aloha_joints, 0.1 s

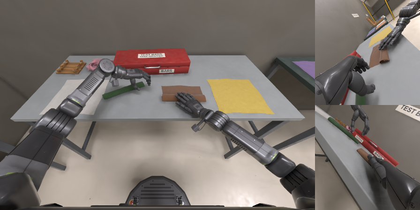R joints 23 46 -43 105 27 -25 23, 511 -160 829, 41 24 -88, 76 45 47, 29, tips 55 104 74, 27 144 97, 5 153 102, -18 145 98, -39 123 85. L joints 60 25 -46 64 95 -61 -54, 608 81 936, 12 -33 -94, -32 88 -35, 50, tips 15 -14 124, 21 -79 125, 4 -80 125, -13 -80 122, -27 -82 109. Torso joints 309. Base. Head 0 49. Camera 85 -1 1395, 64 0 -77, 0 -100 0
[1.046, 0.438, -0.799, 1.118, 1.653, -1.073, -0.943, 0.52, 0.015, -0.014, 0.124, 0.021, -0.079, 0.125, 0.004, -0.080, 0.125, -0.013, -0.080, 0.122, -0.027, -0.082, 0.109, 0.403, 0.806, -0.759, 1.830, 0.465, -0.436, 0.403, 0.31, 0.055, 0.104, 0.074, 0.027, 0.144, 0.097, 0.005, 0.153, 0.102, -0.018, 0.145, 0.098, -0.039, 0.123, 0.085, 0.309, 0.000, 0.000, 0.000, 0.000, 0.849]

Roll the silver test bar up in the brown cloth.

[1.046, 0.438, -0.799, 1.118, 1.653, -1.072, -0.943, 0.52, 0.015, -0.015, 0.124, 0.021, -0.079, 0.125, 0.004, -0.079, 0.125, -0.013, -0.080, 0.122, -0.027, -0.082, 0.109, 0.408, 0.799, -0.768, 1.807, 0.469, -0.420, 0.395, 0.30, 0.055, 0.105, 0.074, 0.027, 0.144, 0.097, 0.005, 0.154, 0.101, -0.018, 0.145, 0.098, -0.039, 0.123, 0.085, 0.309, 0.000, 0.000, 0.000, 0.000, 0.849]
